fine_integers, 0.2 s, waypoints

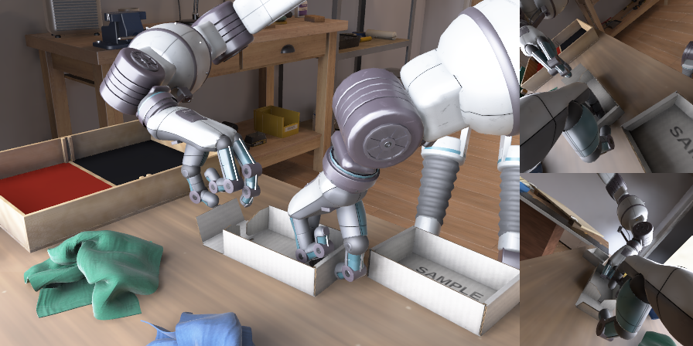R 600 -355 53, 12 34 -93, 24 90 36, 31, tips 22 24 138, 23 97 142, 9 54 93. L 656 -170 4, 10 20 -97, 44 87 22, 0, tips 25 -43 133, 28 -68 133, 8 -56 78. Camera 1245 -22 401, -85 -37 -38, -40 92 0
59973,-35522,5325,4036,29948,5468,3112,2246,2391,13784,2286,9672,14231,851,5413,9338,65602,-16999,352,7109,29864,3371,0,2534,-4343,13310,2771,-6780,13338,834,-5622,7752

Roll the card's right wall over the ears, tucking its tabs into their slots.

59465,-38002,4542,3859,29399,7429,3231,2246,2191,13784,2293,9548,14191,853,5412,9327,65577,-17006,-539,7043,29856,3456,0,2614,-5898,12598,2952,-5890,12860,841,-5527,7941
